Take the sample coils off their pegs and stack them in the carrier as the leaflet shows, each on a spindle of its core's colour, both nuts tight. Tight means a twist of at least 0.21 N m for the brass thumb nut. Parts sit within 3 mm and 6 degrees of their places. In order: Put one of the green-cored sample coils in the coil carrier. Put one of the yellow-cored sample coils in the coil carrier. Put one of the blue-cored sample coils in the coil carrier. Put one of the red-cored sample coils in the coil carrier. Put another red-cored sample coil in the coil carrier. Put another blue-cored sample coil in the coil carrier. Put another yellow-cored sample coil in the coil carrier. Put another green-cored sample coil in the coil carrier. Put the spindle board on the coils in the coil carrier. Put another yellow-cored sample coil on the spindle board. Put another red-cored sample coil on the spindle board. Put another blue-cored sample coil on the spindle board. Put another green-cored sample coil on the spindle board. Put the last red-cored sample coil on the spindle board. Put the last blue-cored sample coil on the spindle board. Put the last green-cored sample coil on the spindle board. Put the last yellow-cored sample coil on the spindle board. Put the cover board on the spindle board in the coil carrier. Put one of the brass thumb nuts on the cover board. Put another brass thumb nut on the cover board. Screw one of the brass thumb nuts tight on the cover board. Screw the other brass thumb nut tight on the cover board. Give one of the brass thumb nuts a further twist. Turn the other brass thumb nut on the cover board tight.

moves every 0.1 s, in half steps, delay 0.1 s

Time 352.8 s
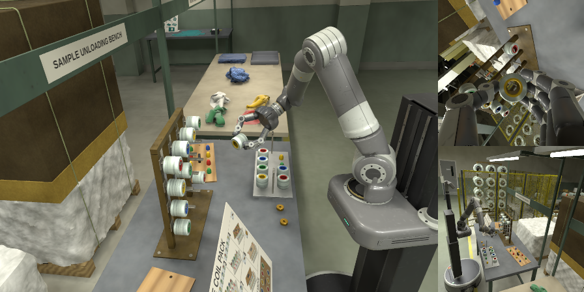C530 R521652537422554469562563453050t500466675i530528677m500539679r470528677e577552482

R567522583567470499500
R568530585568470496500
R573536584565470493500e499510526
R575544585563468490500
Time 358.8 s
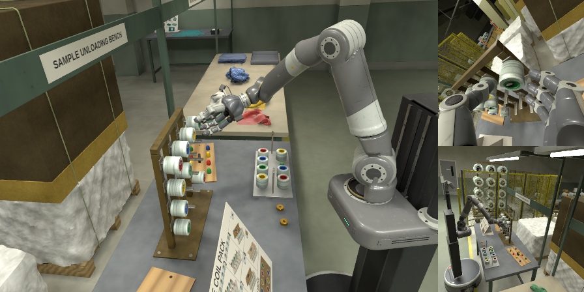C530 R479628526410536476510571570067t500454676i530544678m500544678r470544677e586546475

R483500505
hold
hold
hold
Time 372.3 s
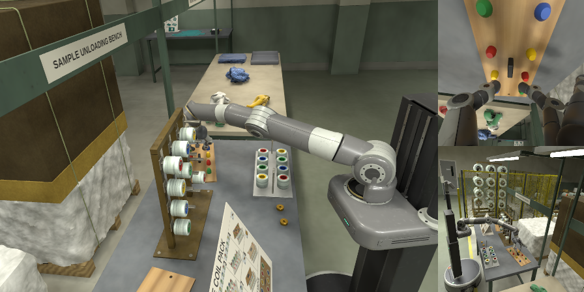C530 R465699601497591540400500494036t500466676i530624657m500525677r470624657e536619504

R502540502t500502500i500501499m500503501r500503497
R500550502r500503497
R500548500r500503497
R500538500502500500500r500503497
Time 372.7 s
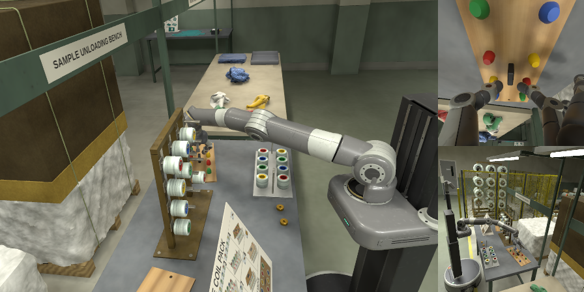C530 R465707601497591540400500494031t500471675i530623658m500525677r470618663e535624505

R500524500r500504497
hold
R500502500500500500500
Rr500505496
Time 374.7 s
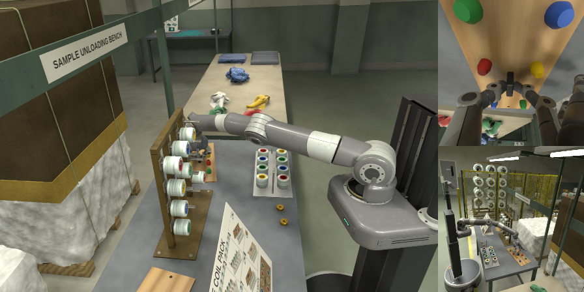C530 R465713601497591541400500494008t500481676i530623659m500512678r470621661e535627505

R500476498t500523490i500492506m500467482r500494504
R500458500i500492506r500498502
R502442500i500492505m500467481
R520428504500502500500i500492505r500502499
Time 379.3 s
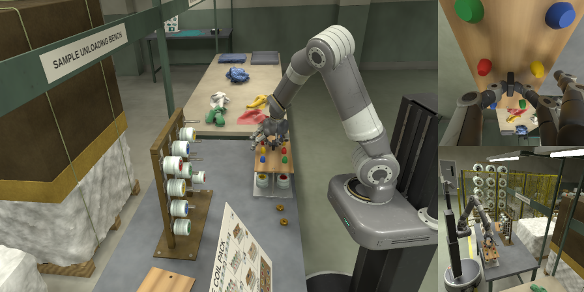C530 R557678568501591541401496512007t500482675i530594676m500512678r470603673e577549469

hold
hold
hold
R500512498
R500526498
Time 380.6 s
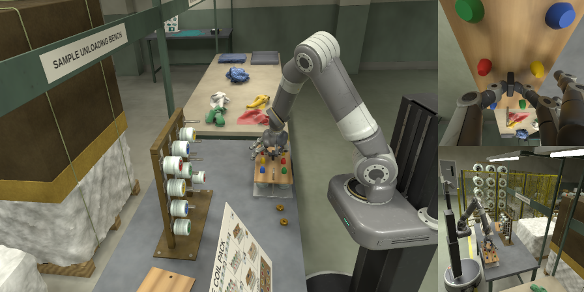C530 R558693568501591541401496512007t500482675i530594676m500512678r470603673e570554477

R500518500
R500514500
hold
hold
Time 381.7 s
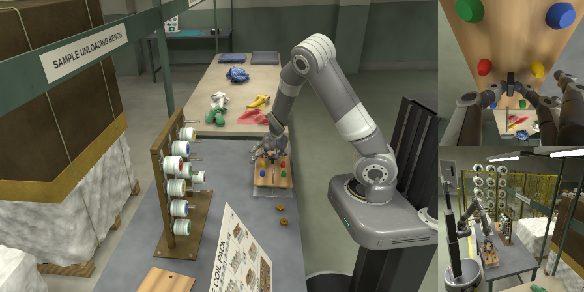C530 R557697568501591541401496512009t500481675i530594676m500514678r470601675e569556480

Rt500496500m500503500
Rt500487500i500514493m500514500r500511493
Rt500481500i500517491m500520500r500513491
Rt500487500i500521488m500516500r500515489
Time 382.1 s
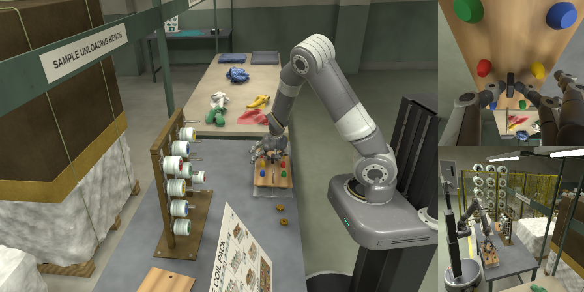C530 R557698568501591541401496512020t500476676i530597675m500519678r470606672e568556480

Ri500514490
Rt500498500i500512491r500509493
Ri500509493
Rr500505496
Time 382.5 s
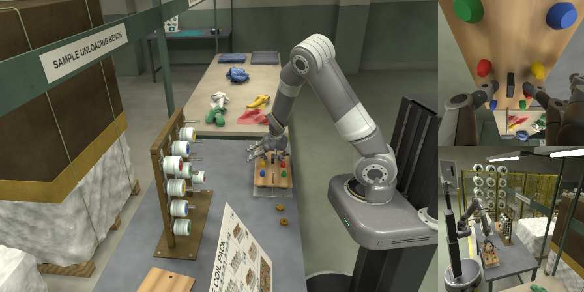C530 R557698568501591541401496512048t500463676i530617663m500535679r470619662e568556480

R500498500
R500494500
R500480500
R496464499
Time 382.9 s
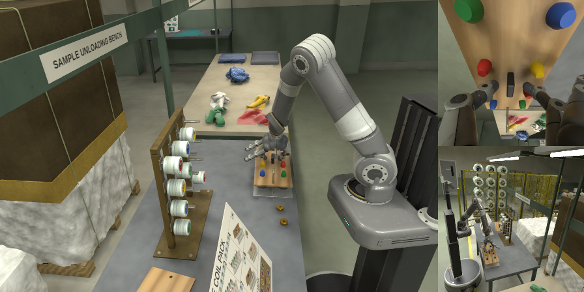C530 R557697568501591541401496512049t500463676i530625657m500535679r470624658e569556480

R486452487
R477446473500498500500e508482440
R464452456502492498500e508484432
R453462441503486496500e510486431
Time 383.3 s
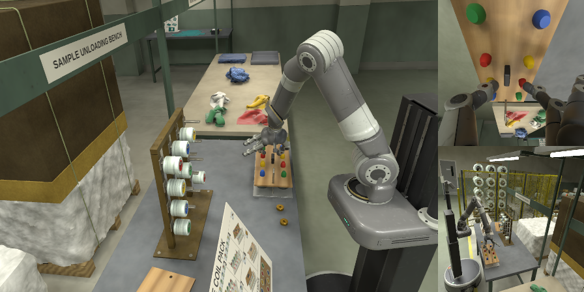C530 R555687565500591541401496511049t500463676i530625657m500535679r470624657e572552471

R448470436503480496500e514488433
R446472434503478496500e517488438
R444472434505476495500e522488441
R444472434505472495500e523490446
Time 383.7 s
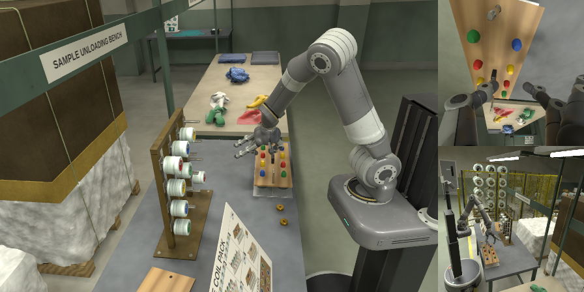C530 R543679552496590543400497497049t500463676i530625657m500535679r470624657e575549457

R443472431505470495500e526490450
R439472428507468495500
R434472425507464495500
R430472421507460495500
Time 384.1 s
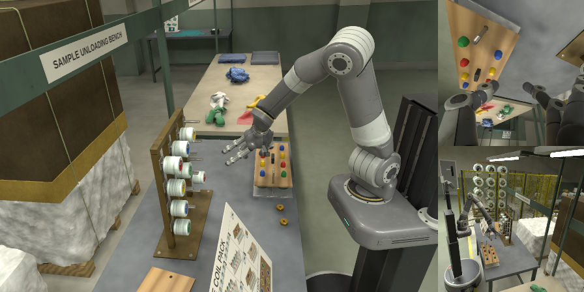C530 R530673536489589545404502474049t500463676i530625657m500535679r470624657e581546445

R427470418509456496500
R425468417511454496500
R428470424511456498500
R437474438508462500500
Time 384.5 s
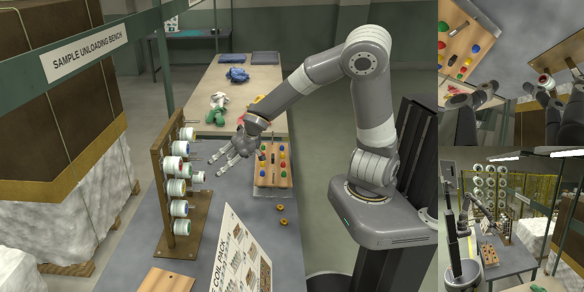C530 R516667521479586546415507448049t500463676i530625657m500535679r470625657e589545438

R456480456504474499500
R473488470502486500500
R487494485
R495498495500498500500
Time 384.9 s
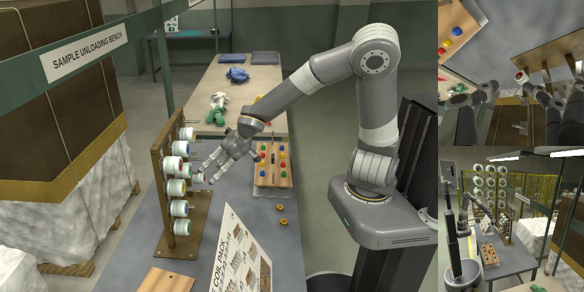C530 R503662508469584544431512428049t500463676i530625657m500535679r470625657e592544437

hold
hold
Rt500499500m500501500
Rt500492503i500495504m500508502r500495504
Rt500475505i500487510m500526504r500485511
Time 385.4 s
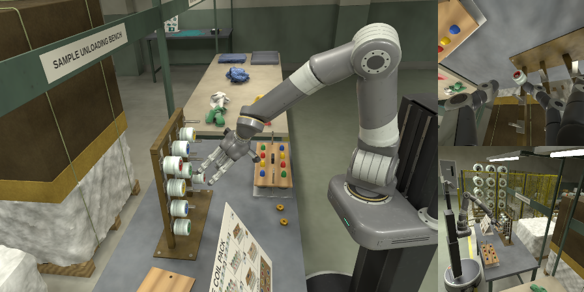C530 R502661507468584544432512428049t500463676i530625657m500535679r470625657e592544437

Rt500457503i500475516m500538502r500474517
Rt500453498i500475515m500545497r500473516
Rt500468496i500479511r500480511
Rm500518496
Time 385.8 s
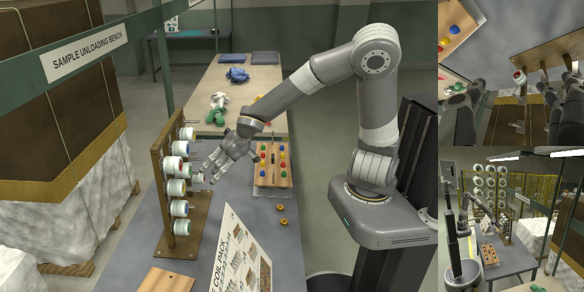C530 R502661507468584544432512428124t500426681i530602672m500573682r470601673e592544437

Rt500491497
hold
R500498498t500501499i500495501m500496500r500495500
R497492487500498500500t500512499i500487500m500488500r500488500
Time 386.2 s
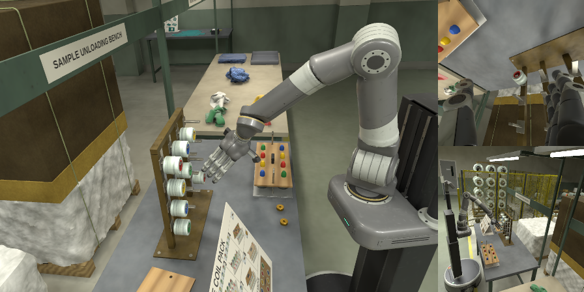C530 R502661507468584544432512428152t500408677i530591678m500590678r470591678e592544437

R490484469502494500500i500488500m500488500
R479478445504484499500t500509498i500490499m500489499r500490499e520500482
R467476422507474495500t500507499i500489499m500489499r500490499
R458474404507468495500t500507500i500489500m500489500r500489500
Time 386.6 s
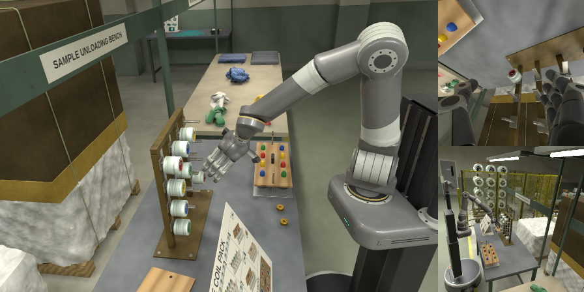C530 R500658500466584543436513424134t500419676i530577678m500577678r470578679e596543435

R456472395507464495500t500507500i500488500m500488500r500488500
R459470392507462495500t500507500i500487500m500487500r500488500
R463470388507462495500t500508500i500488500m500488500r500488500
R465466389507464497500t500509500i500488500m500488500r500488500
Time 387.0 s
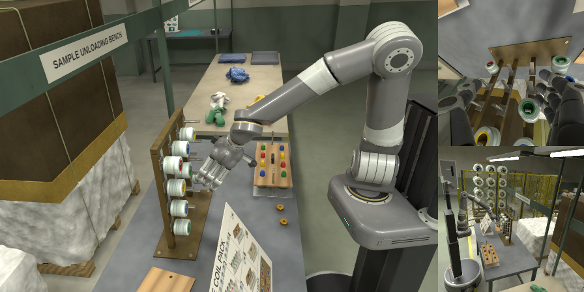C530 R490652478458583538459520411111t500427676i530562678m500562678r470563678e601543434

R469466392507466497500t500509500i500488500m500488500r500488500
R468470406504474499500t500510500i500489500m500489500r500488500
R468480426502484498500t500511500i500495500m500495500r500495500
R469498461500492500500t500511500i500496500m500497500r500495500
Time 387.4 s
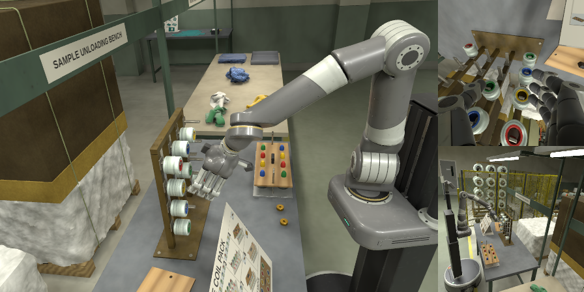C530 R482645454451582531483526405087t500437676i530548678m500548678r470549678e603542434

R473512494t500511500m500498500
R484512507t500511500
R495504505t500504500i500496500m500496500r500496500
R500500500500498500500t500502500i500499500m500499500r500499500
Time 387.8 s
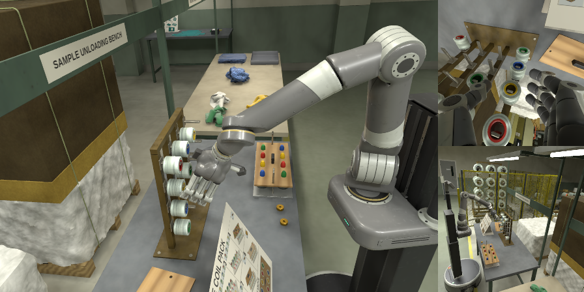C530 R477645450451582530486526405074t500447676i530545678m500545678r470545678e599544429

Rt500504499i500498500m500498500r500498500
R500500502t500503500i500501500m500501500r500501500
hold
Rt500501500
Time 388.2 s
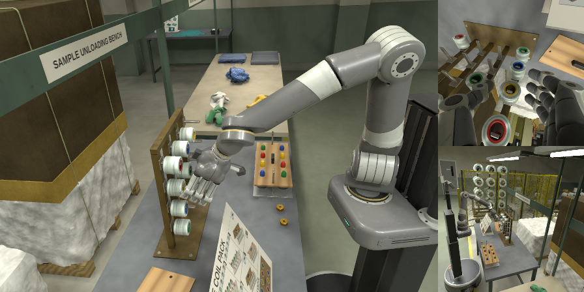C530 R477646450451582529487526404067t500452676i530543678m500543678r470543678e599544429

R500498500
hold
hold
hold
R491506504500498508500e503504484
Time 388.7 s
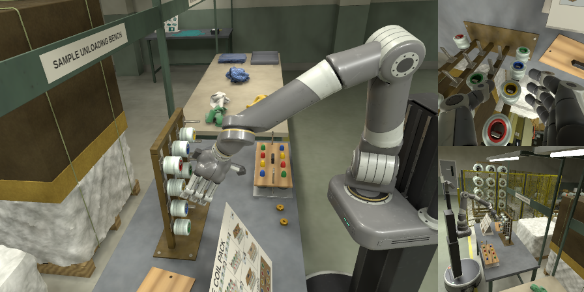C530 R477645450451582529487526404066t500454676i530544678m500543678r470544678e599544430

R480512508502496519500e502508472
R472514507503494525500e500514461
R468514508505492527500
R470512508505492527500
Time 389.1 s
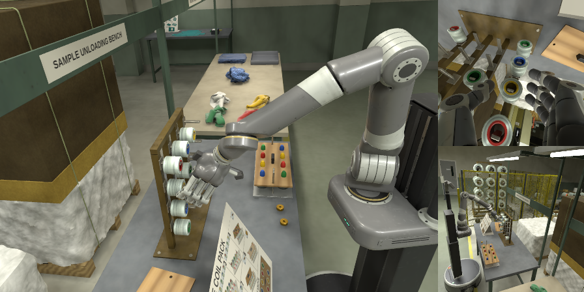C530 R473647451441575529486526404066t500454676i530544678m500543678r470544678e599546424

R473508505503492525500
R476506505502494521500
R481504504503496515500
R489502502502498509500
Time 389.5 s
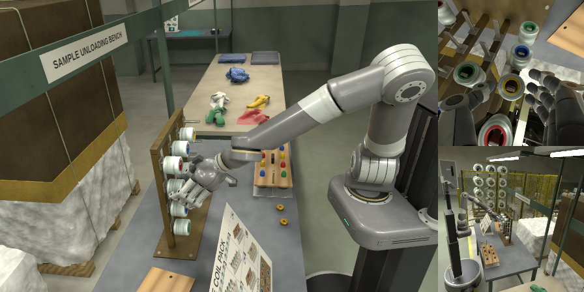C530 R466649452427563527486526404066t500454676i530544678m500543678r470544678e596552412

R498500502
R502500502
hold
hold
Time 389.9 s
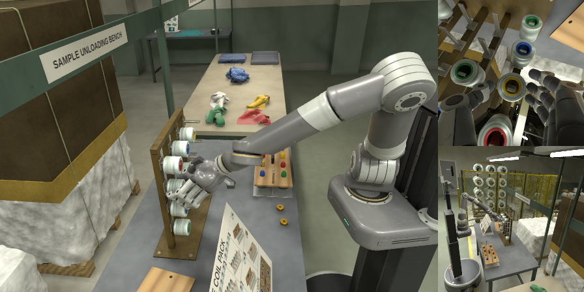C530 R465649453424559527486526404066t500454676i530544678m500543678r470544678e595554408

hold
Rt500508500i500492500m500492500r500492500
R500498500t500512500i500488500m500488500r500488500
R500496500t500512500i500488500m500488500r500488500
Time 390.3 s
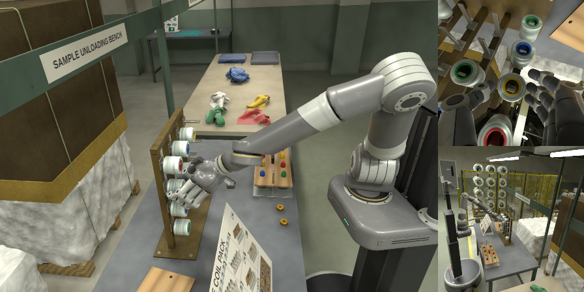C530 R465649453424559527486526404064t500455676i530542678m500542678r470542678e596554408

Rt500502500i500500499m500499500r500500499
Rt500506498i500500499m500497499r500500499
R500496500t500515495i500496498m500492497r500496498
R504492499499500496500t500519494i500492498m500488497r500492498
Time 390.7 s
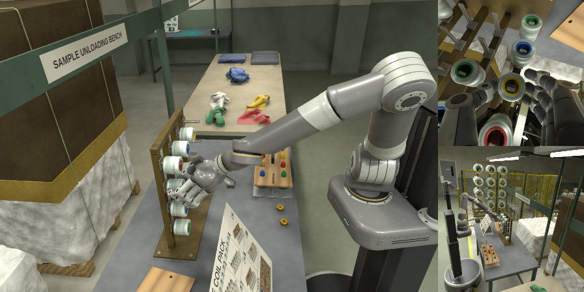C530 R465649453424559527486526404051t500464676i530535677m500537678r470534677e596554408

R513488498498502489500m500487497
R523486497497504483500t500519495i500491499m500479496r500489498
R530488494497506477500t500518495
R534488493497508473500
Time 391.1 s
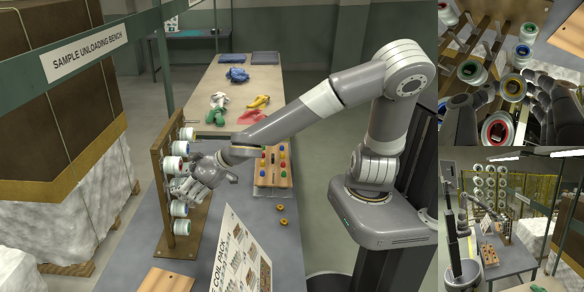C530 R467647452429565527487526404048t500467674i530530676m500539678r470531677e598549416

R536486493498510471500t500518495i500494499m500481496r500492499
R536484495498510471500t500517495i500496499m500482496r500493499
R536486505500512469500t500516496m500483496r500494499
R544500535506520469500t500515496i500497499
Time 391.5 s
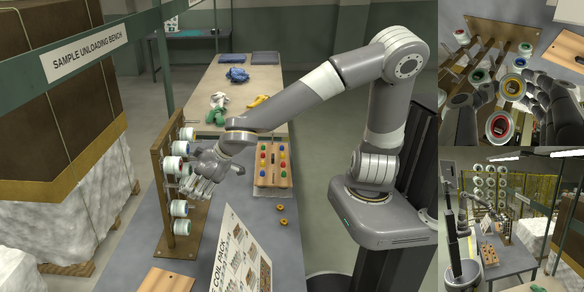C530 R476644451446579530486527405048t500466675i530529677m500538678r470530677e601544428

R550518567511524467500t500514496
R555530589511526466500t500514497m500484497r500495499
R557536603509526465500
R557538610505526464500t500513497
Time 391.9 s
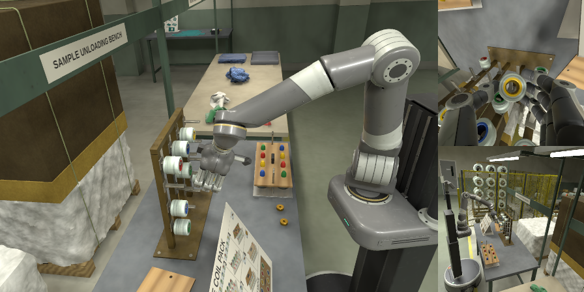C530 R489648466476587543478538410048t500466675i530529677m500538678r470530677e595546427

R557536610499524463500e432524492
R556536607495524464500i500498500m500485497
R554536607492524468500
R551534602490522469500t500512497
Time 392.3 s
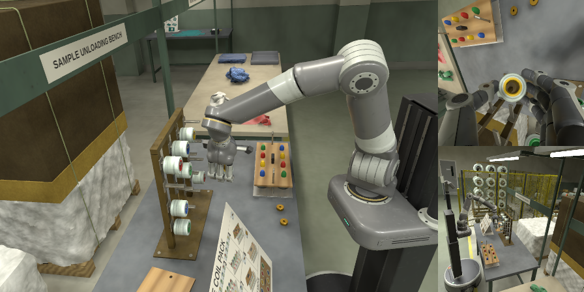C530 R501656487504590544473543414048t500466675i530529677m500538679r470530677e581551426

R551532600485520472500r500496499
R550530596482518476500
R550530596482518478500e425538556
R547530591480520480500
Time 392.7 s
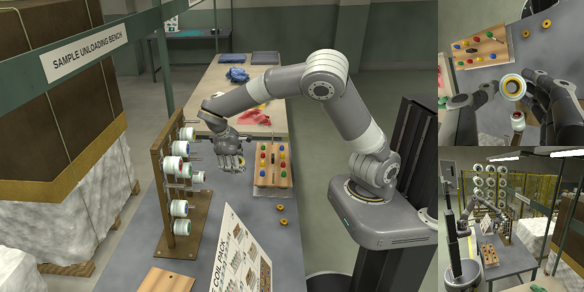C530 R514664512532590529468539413048t500466675i530529677m500538679r470530677e564557436

R545528591477520481500
R547526591477518485500
R549528590476518487500
R548528587474518489500
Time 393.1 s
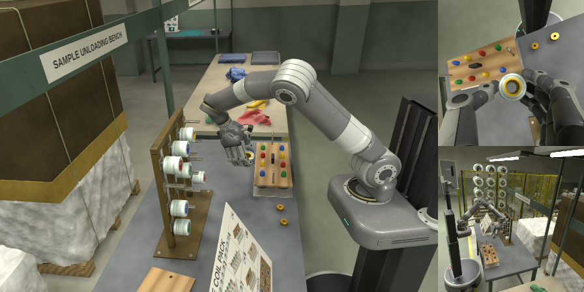C530 R525670531547588507460528413048t500466675i530529677m500538679r470530677e550567454

R548528587471520492500e467556614
R550528588470520496500e478560618
R548528583472520498500
R547530579471520500500
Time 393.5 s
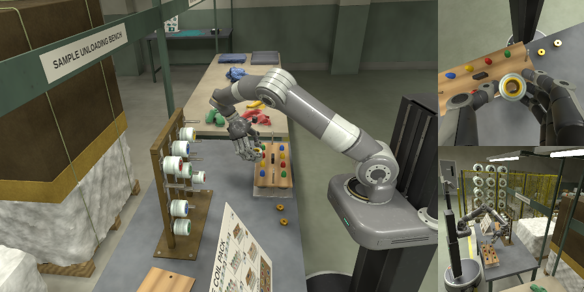C530 R536677549551583480449511415048t500466675i530529677m500538679r470530677e543579479

R543532572473518503500
R529532549483512503500t500511498
R514530521494506501500e517520546
R504516503e512502521
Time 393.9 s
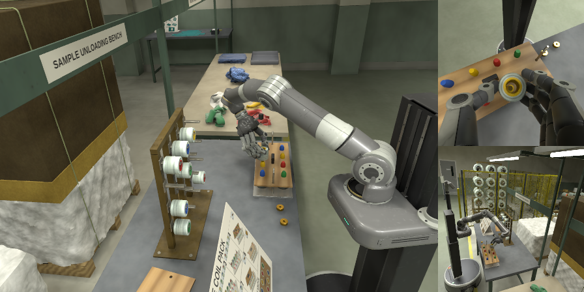C530 R543683562547579461439497421049t500466675i530529677m500538679r470530677e546592503

Rm500486497
hold
hold
R500500500
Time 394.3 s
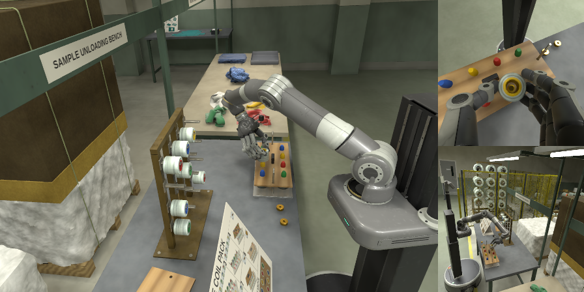C530 R544685562547579460439497421049t500465676i530529677m500537679r470530677e547592506

hold
Rt500510498i500499500m500487497r500497499
R500500498
hold
R500500500
hold
